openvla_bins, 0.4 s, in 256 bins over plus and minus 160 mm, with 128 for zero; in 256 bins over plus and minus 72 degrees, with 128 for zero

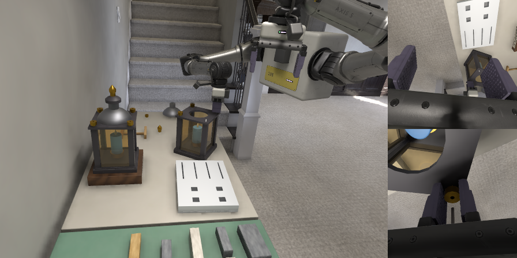R 102 -92 1134, -6 90 43, 11 -42 90, 21. L 199 -149 622, -6 90 43, -96 -17 21, 94. Base. Camera 603, 7 -90 -43

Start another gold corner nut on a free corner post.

128 128 128 124 179 152 97 128 128 128 128 128 128 255 128 128 128
